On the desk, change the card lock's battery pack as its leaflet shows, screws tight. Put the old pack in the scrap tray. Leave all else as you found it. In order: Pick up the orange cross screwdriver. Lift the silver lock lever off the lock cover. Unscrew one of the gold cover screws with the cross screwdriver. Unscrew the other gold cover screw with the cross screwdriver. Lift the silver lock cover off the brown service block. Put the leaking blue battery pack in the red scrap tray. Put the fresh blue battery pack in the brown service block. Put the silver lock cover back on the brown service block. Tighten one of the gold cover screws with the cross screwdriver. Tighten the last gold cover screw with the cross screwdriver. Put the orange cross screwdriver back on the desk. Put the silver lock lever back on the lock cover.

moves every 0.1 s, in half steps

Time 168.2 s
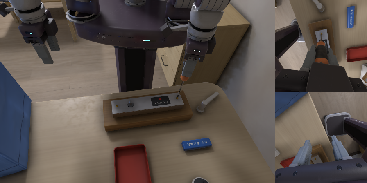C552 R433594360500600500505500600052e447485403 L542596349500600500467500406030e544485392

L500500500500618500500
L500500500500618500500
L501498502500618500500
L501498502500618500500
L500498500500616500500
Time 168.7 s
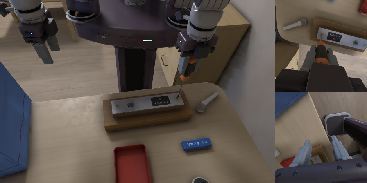C552 R433594360500600500505500600052e447485403 L542597349500600499401500487030e544485392

L498500501502618499500
L500500500502618499500
L500498500501618502500
L501498502501618502500
L501498502500618500500
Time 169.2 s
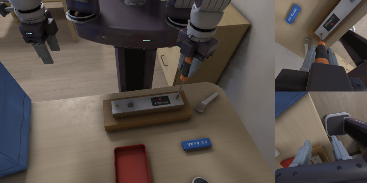C552 R433594360500600500505500600052e447485403 L542597349500600500444500583030e544485391

L501500502500618500500
L500498500500618500500
L500498500498618501500
L498498501498618501500
L500500503500618500500
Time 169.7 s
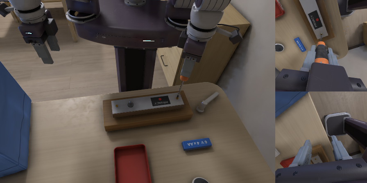C552 R433594360500600500505500600052e447485403 L542597349500600500549500587030e544485392

L501500502500610500500
L500498500500568500500
L500498500500526500500
hold
hold
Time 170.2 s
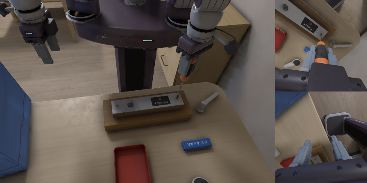C552 R433594360500600500505500600052e447485403 L542597349500600500581500559030e544485391

L501502502
L501504502
L500506503
L500508503
hold
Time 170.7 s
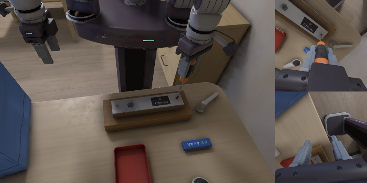C552 R433594360500600500505500600052e447485403 L542598349500600500580500559030e544486390

hold
L501502502500452500500
L501502502500402500500
L501502502500380500500
L501502502500378500500
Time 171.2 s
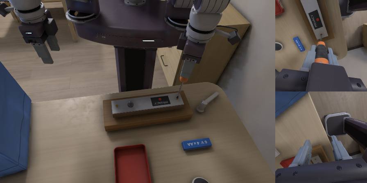C552 R433594360500600500505500600052e447485403 L542598349500600499525501597030e544486391

L501502502500380500500
L500502500500380500500
L500502500500380500500
L501502502500378500500
L503502500500378500500
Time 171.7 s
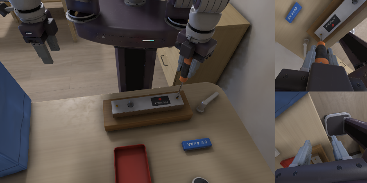C552 R433594360500600500505500600052e447485403 L542598349500600499424501565030e544486391

L503502500500380500500
L501502502500380500500
L501502502500380500500
L501502502500380500500
L501502502500380500500
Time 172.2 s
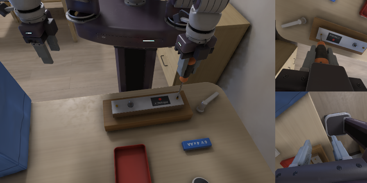C552 R433594360500600500505500600052e447485403 L542598349500600499408500460030e544486391

L501502502500378500500
L501502502500378500500
L501502502500380500500
L501502502500380500500
L501502502501380502500
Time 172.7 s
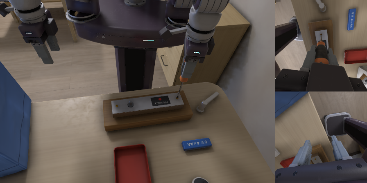C552 R433594360500600500505500600052e447485403 L542598349500600499496499400030e544486391

L501502502501378502500
L501502502502378499500
L501502502502388499500
L500502503500430500500
L501502504500472500500
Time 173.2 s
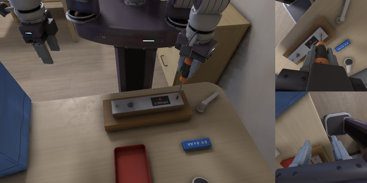C552 R433594360500600500505500600052e447485403 L542598349500600500574500433030e544486390

hold
L501502502
R503500500500500500530
R512504499 L501502502503502500500
R526508495500498500500 L501500502502504499500
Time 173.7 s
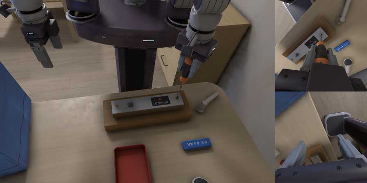C552 R435595359500600500505500600082e447485403 L542598349500600500574500433030e544486391

R548516490500496500500 L501492502502506499500
R569524487500494500500 L501482502500506500500
R583530483500492500500 L506470501501506502500
R592532482499492498500 L511464501
R597532481499492498500 L526466500500502500500
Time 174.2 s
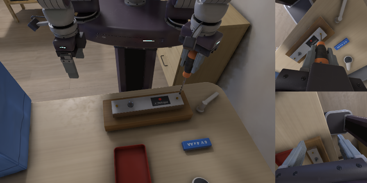C552 R455602355499600500499500600082e452487395 L544592349500600500571500429030e544484395

R598534480500492497500 L545472503
R600534478499492496500 L567480501
R598536480499492496500e554522448 L581488500e506502501
R598536480498490497500 L581496500
R598534480499490498500 L571498500
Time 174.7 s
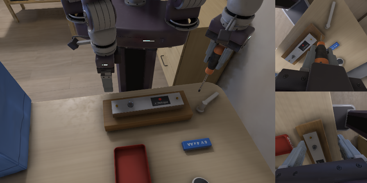C552 R482612349499600500491500600082e465494381 L562588349499600500571501429030e547484398

R598534480500492497500 L553498500
R597534481499492496500 L533498500
R588532483499492496500
R577526486500492497500 L501498502
R557520489
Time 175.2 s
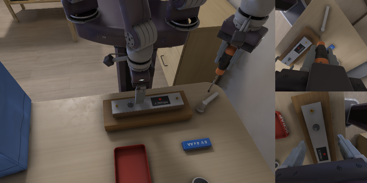C552 R505620344499600501484499599082e481504374 L569588348500600500571500429030e549484396

R535512493499498498500
R516504498
R503500500
hold
hold
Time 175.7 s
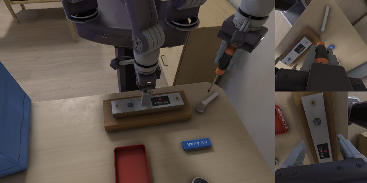C552 R509622343499600500483500599082e484506373 L568588349500600500571500429030e549484396

hold
hold
hold
L497498502
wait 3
R501506502
R506516501
R512530503
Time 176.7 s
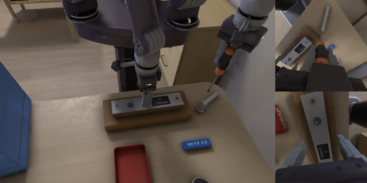C552 R510624343500600500483500599082e485508372 L568588349500600500571500429030e549484396

R517540502
R516546501499500498500
R511546501
R507542502
R500536503
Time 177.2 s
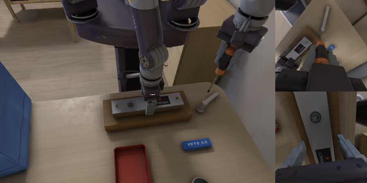C552 R513636343500600500483500599082e491517368 L568588349500600500571500429030e549484396

R498524501
R497514502
R497506502
hold
hold
R498498501500500500460
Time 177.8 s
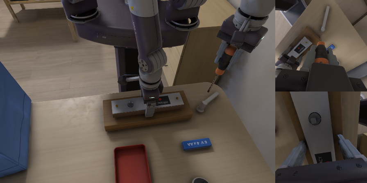C552 R513639343500600500483500599082e492520367 L568588349500600500571500429030e549484396

R498498501500500500460
R498498501500500500460
R498500501499500498490
R498498501499500498490
R498498501500500500490
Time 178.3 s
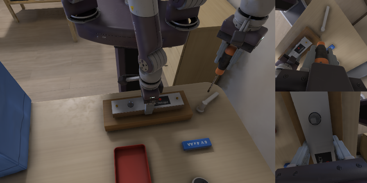C552 R513639343500600500483500599058e493520367 L568588349500600500571500429030e549484396

hold
L497496502
hold
hold
hold
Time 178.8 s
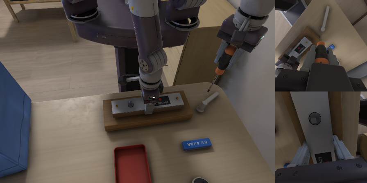C552 R513639343500600500483500599058e493520367 L568588349500600500571500429030e549484396

R497492502
R497488502
R498488501
R498492501
hold
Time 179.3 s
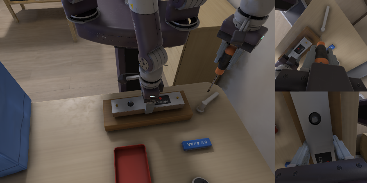C552 R513638343500600500483500599058e492519367 L568588349500600500571500429030e549484396

R498494504
hold
R498496501
hold
R498492501
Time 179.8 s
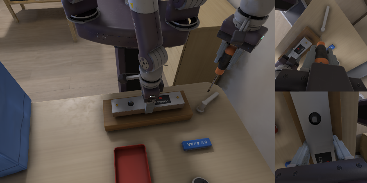C552 R513637343500600500483500599058e492518367 L568588349500600500571500429030e549484396

R497484502
R497468502
R497452502
R496436501
R486430498500504500500
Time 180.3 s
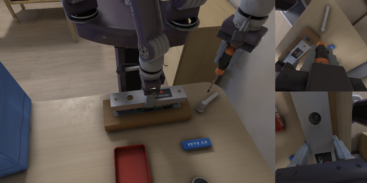C552 R513626343500600500484500599058e489511371 L568588349500600500571500429030e549484396

R470438490500514500500
R449454484500524500500
R426476474500534500500
R409492467501542502500
R400504466501546502500
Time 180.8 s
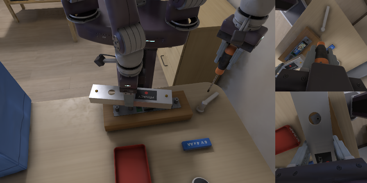C552 R495618336501600500512499599058e477503371 L568588349500600500571500429030e549484396

R400510466498546501500
R399512467498546501500
R399512467500548503500
R400514466500548503500
R400516466500546503500
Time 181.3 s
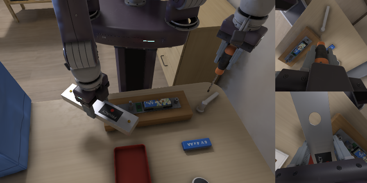C552 R468622327501600501553499585058e462505363 L568588349500600500571500429030e549484396

R404518468498544501500
R411522470498542501500
R429534477500534503500
R449550484500522503500
R474566492498512501500
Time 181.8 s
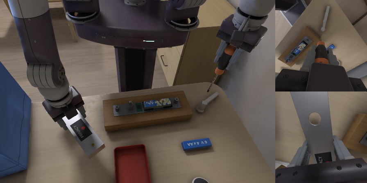C552 R450633320500600501576499565058e451513355 L568588349500600500571500429030e549484396

R490574497
R497570502498502501500
R498560504
R500544503
R500530503
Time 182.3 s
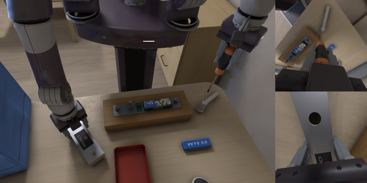C552 R449649320500600500577500564058e450527347 L568588349500600500571500429030e549484396

R500516503
R498508501
hold
hold
hold
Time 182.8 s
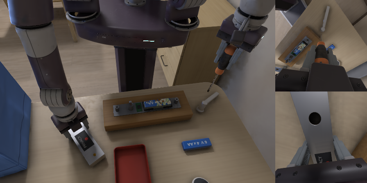C552 R449650320500600500577500564058e450529346 L568588349500600500571500429030e549484396

R498498501
hold
L500498503
hold
R501498502500500500517
hold
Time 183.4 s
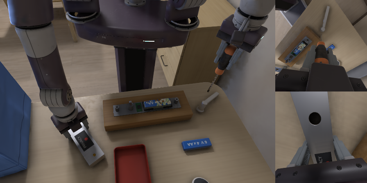C552 R449650320500600500577500564069e450529346 L568588349500600500571500429030e549484396

hold
R500500503
hold
R500494503
R500486503
R501470504
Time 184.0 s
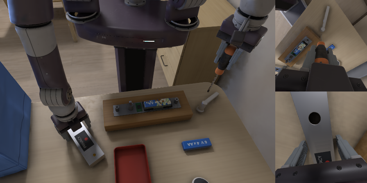C552 R449649320500600500577500564075e450528347 L568588349500600500571500429030e549484396

R502452503500498500477
R513442510499492498500
R526438518500486497500
R545440528500478497500
R562444538499470496500
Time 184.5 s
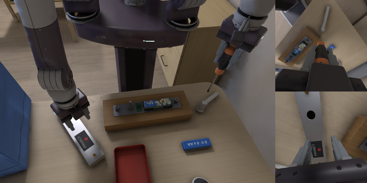C552 R455635323501600499570500571052e453515354 L568588349500600500571500429030e549484396

R574450544501466494500
R578454546502464493500
R583462542502462493500
R588470538499462493500
R593482532499462493500
